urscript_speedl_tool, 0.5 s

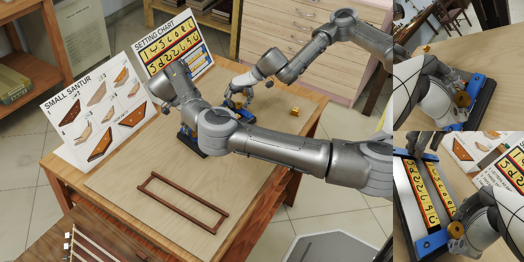R 163 949 1127, 1 100 0, -99 1 17, 35, tips 14 25 133, 25 75 135, 6 76 135, -11 46 62. L -7 948 971, 1 100 -5, -99 0 -12, 34, tips 14 -25 134, 27 -76 135, 7 -75 135, -11 -45 63. Base. Camera 1843, 0 70 72, 100 0 0

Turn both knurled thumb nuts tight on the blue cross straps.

speedl(in_tool([-0.001, 0.001, 0.000, 0.01, -0.02, -1.67]), a=5) # right
rq_move(172) # right
set_thumb([0.000, 0.002, 0.002]) # right
set_index([0.000, 0.000, 0.000]) # right
set_middle([0.002, 0.000, 0.000]) # right
set_ring([0.000, -0.003, 0.011]) # right
speedl(in_tool([0.002, -0.001, -0.001, 0.07, -0.01, -1.58]), a=5) # left
rq_move(169) # left
set_thumb([0.000, 0.000, 0.000]) # left
set_index([-0.002, 0.000, 0.000]) # left
set_middle([0.000, 0.000, 0.000]) # left
set_ring([0.000, 0.001, 0.009]) # left
set_base([0.000, 0.000, 0.000])
